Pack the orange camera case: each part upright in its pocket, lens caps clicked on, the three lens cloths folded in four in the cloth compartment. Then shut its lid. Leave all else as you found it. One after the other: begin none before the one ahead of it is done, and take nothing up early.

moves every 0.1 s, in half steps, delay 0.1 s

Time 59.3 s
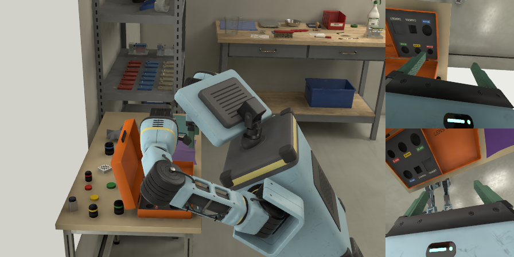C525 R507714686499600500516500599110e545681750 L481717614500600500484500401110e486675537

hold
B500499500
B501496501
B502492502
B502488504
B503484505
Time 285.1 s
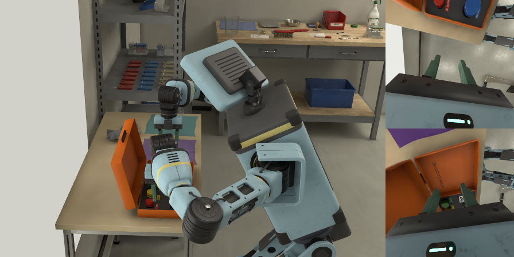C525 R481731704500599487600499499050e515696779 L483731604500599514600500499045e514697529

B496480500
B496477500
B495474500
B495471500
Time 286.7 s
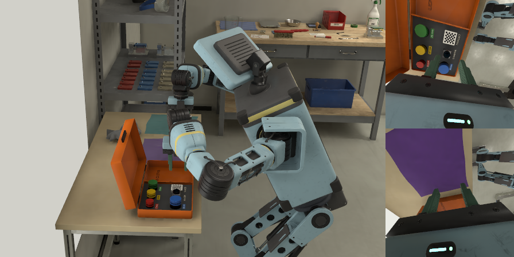C525 R492731757500599486600499499050e526696833 L493731657500599514600500499045e525697583

B493461501
B493462501
B493463500
B493464500
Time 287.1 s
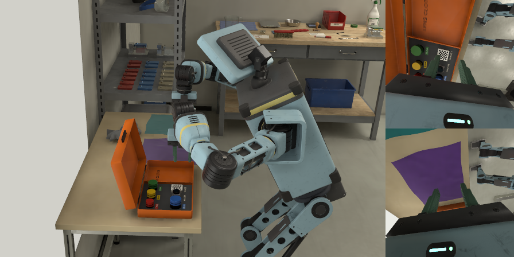C525 R495731775500599486600499499050e529696850 L497731675500599514600500499045e528697600

B494465500
B494467500
B494469500
B495471500
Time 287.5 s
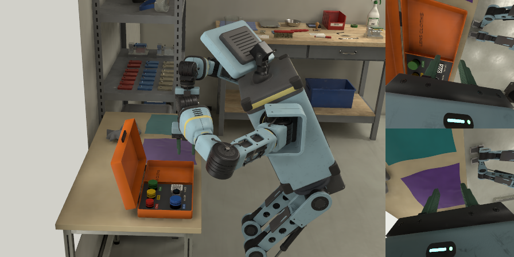C525 R499731791500599486600499499050e532696865 L500731691500599514600500499045e531697615

B495473500
B496476500
B496478500
B496481500
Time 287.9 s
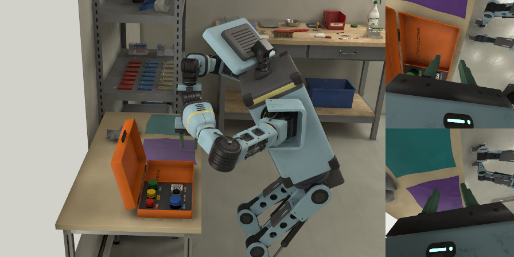C525 R501731802500599486600499499050e534696877 L502731702500599514600500499045e534697627

B497484500
B498487500
B498490500
B499492500
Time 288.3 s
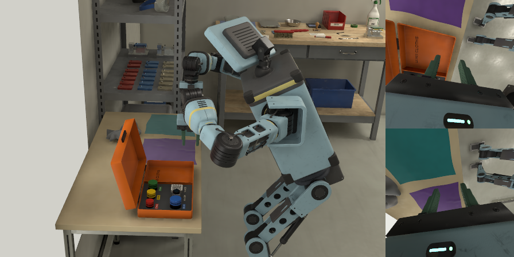C525 R502731810500599486600499499050e536696884 L504730710500599514600500499045e535697634

hold
hold
hold
hold
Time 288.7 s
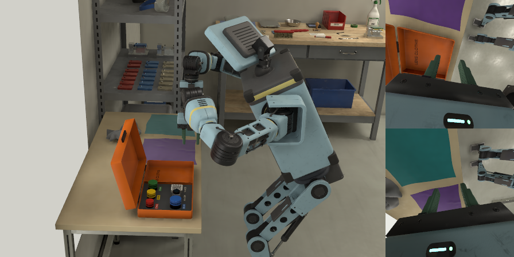C525 R503731812500599486600499499050e536696886 L504731712500599514600500499045e535697636

hold
hold
hold
hold
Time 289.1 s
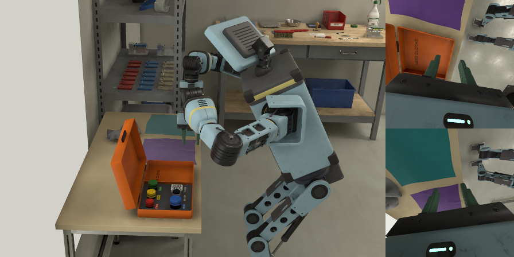C525 R503731811500599486600499499050e536696886 L504731711500599514600500499045e535697636

E504499
E524498
E555495
E587493
E606491
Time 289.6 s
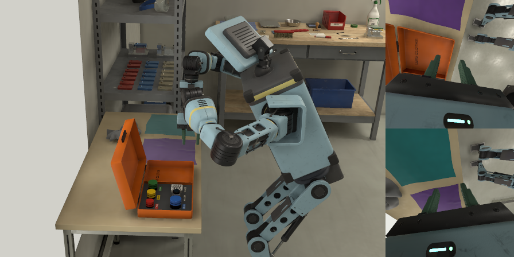C525 R503731812500599486600499499050e536696886 L504731712500599514600500499045e535697636

E605491
E584493
E551496
hold
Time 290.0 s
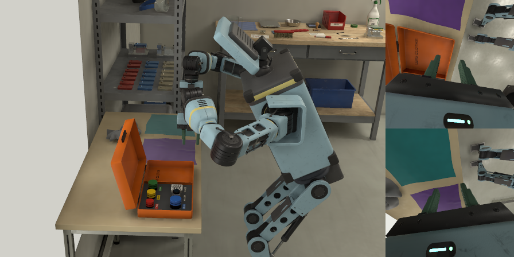C525 R503731811500599486600499499050e536696886 L504731711500599514600500499045e535697636

hold
hold
hold
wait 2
R494506494 L494506506
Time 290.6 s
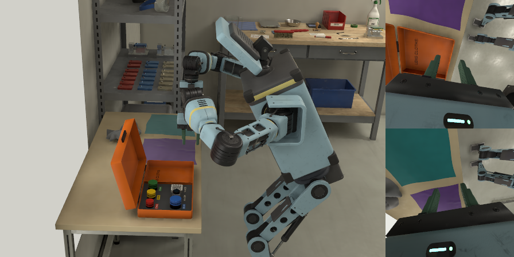C525 R503731811500599486600499499050e536696886 L504731711500599514600500499045e535697636

R486512488 L486512514
R473524477 L473524527
R463532465 L459532535500500500503
R453540458 L451540546
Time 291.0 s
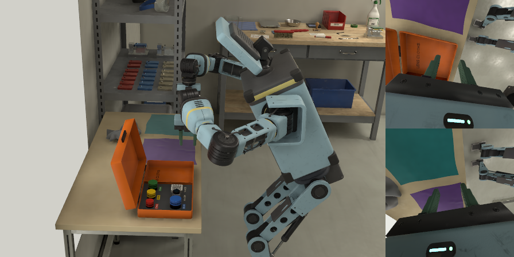C525 R499734808501599486600499499050e533697883 L500734716500599514600500499045e532699639

R448546454 L448544550
R446548452500500502500 L446546552
R446546452 L446546552
R446546452 L446546552
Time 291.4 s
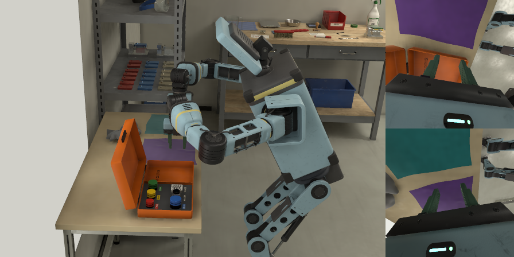C525 R489743799501599487600499499050e525702873 L490742725501599514600499499048e524703649

R451544456 L448542548500498502503
R465532469 L463532535
R481518483 L481518521
L492508506
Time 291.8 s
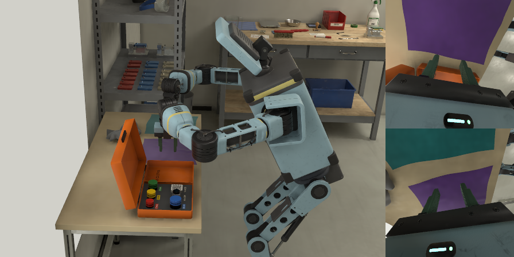C525 R479752789501599486600499499050e519706863 L479752735500599514600500499051e517707660

R500502498
L500502500
hold
hold
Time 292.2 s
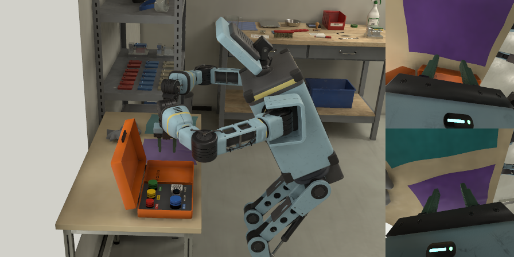C525 R478752789500599486600499499050e518706862 L479752735500599514600500500051e517708661

hold
R500504500 L500504500
R500510500 L500512500
R498522502 L500524502
R498530502 L500532502
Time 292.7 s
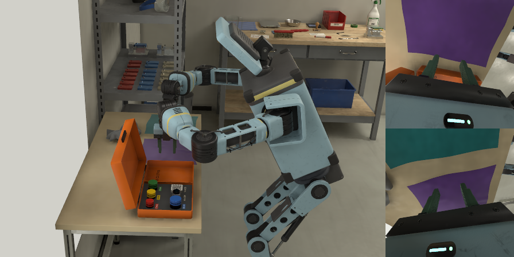C525 R478754789500599486600500499050e518707862 L479754736500599514600500499051e517708661

R498538502 L500540502
R498540502 L502544502
R500532502 L500538502
R500518500500498502500 L500524502
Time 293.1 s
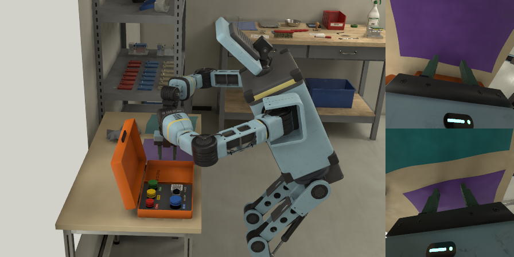C525 R478762789500599486600499499050e519710862 L479763736500599514600500499051e518712661

R500512500 L500514502
R500508500 L500508500
hold
R500508500 L500504500500500500497
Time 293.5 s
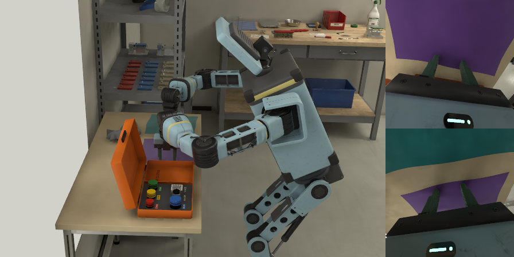C525 R478763789499599486600501499050e519712862 L479765736500599514600500499051e518714661

hold
hold
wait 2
R500504500500500498494 L500504500500500500496
L500502500500500500493
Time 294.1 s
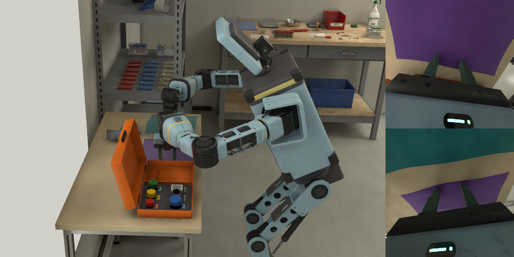C525 R478763789499599486600500499050e519712862 L479765736500599514600500499048e518714661

R502502500500500500493 L498502500500500500494
hold
hold
hold
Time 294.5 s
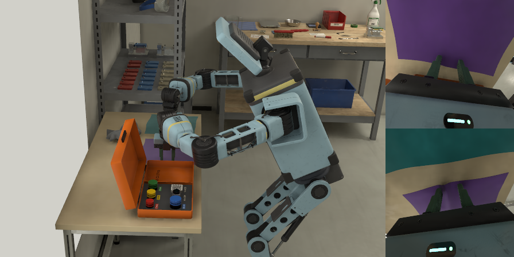C525 R478763789499599486600500499037e519712862 L479765736500599514600500499038e518714661

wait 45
R500502500500500500494 L500502500500500500494
hold
hold
L500502500500500500497
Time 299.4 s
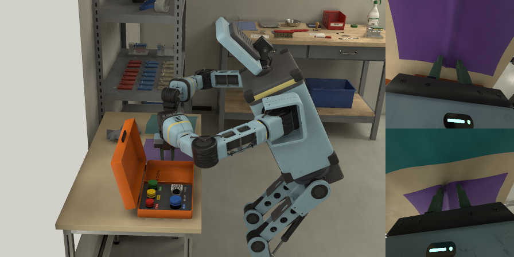C525 R478763789499599486600500499032e519712862 L479765736500599514600500499032e518714661

hold
hold
R498502500500500498494 L500502500500500500496
hold
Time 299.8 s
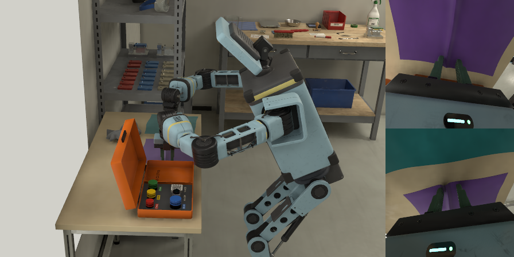C525 R478763789500599486600500499032e519712862 L479765736500599514600500499026e518714661

hold
hold
R500502500500500500494 L500502500500500500494
hold
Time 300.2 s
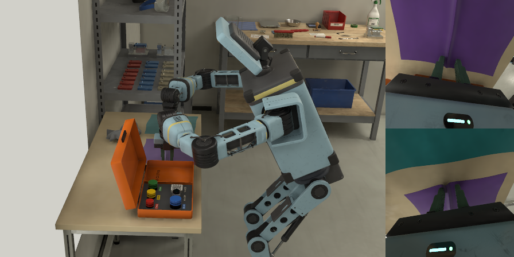C525 R478763789500599486600500499020e519712862 L479765736499599514600501499020e518714661

hold
hold
R500502500500500500494 L502504500500500498494
hold
hold
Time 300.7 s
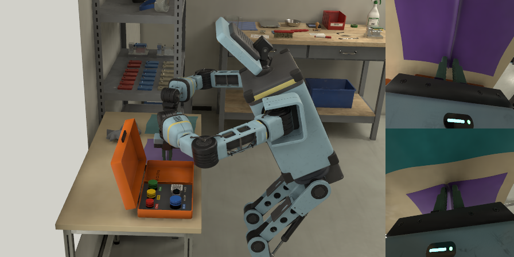C525 R478763789500599486600500499014e519712862 L479765736500599514600501500014e518714661

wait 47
R500502500500500500494 L502504498498500500494
hold
L500502500500500498497
R500502500500500500497 Le498494500
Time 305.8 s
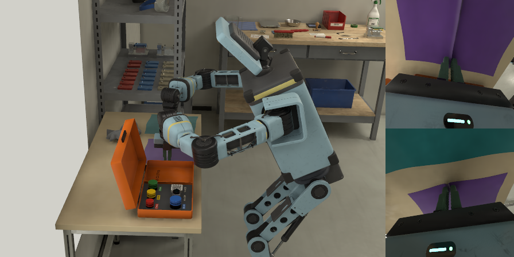C525 R478763789500599486600500499007e519712862 L479765736499599514600501500007e518714661

Re500494502 L500502500500500500497
R500502500500500500497
hold
hold
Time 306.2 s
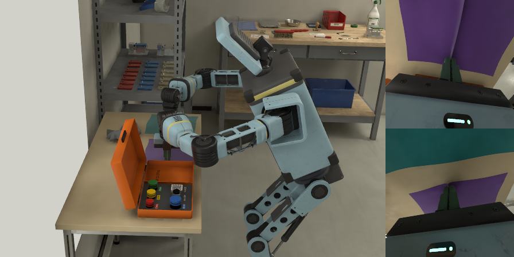C525 R478763789500599486600500499002e519711862 L479765736499599514600501500002e518713661

R500496500 L500496500
R500488500 L500488500
R496474500 L498474500
R496462500 L498462500
R494454500 L496454500
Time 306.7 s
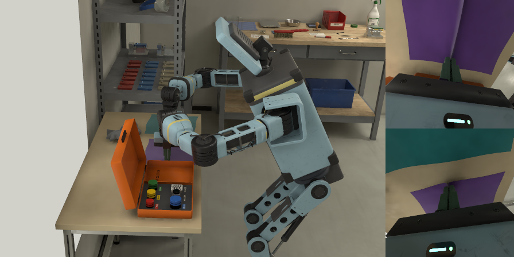C525 R478761789500599486600500499002e519710862 L479763736500599514600500500002e517712661

R494450500 L494448500
R494446500 L494448500
R494448500 L494448500
R490450502 L490448502
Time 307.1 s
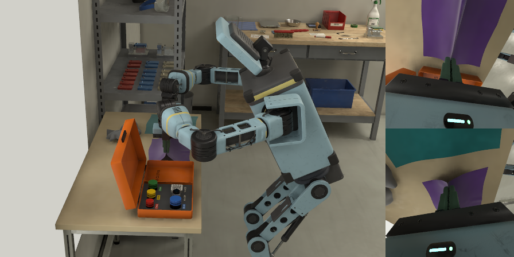C525 R477752789500599486600500499002e518705862 L478753736499599514600501500002e516707662

R484450503 L484448503
R480450505 L480452505
R478454505 L478454505
R478458505 L478458505
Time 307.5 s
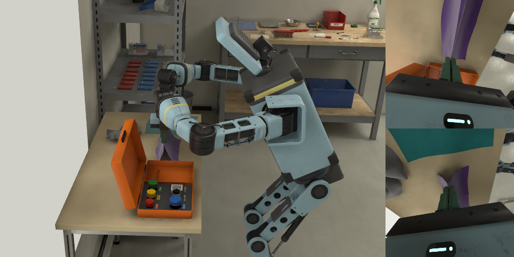C525 R474739790500599486600500500002e517699860 L475741737500599514600500500002e515701664

R480464505 L480462503
R486474504 L484474503
R492484502 L490484502
R496492500
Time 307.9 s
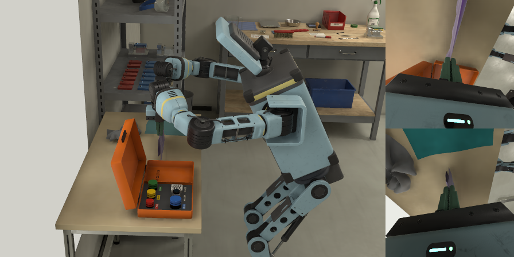C525 R470731791500599486600500500002e516695858 L470733737500599514600500500002e513697668

L498496500
hold
L500500500
hold
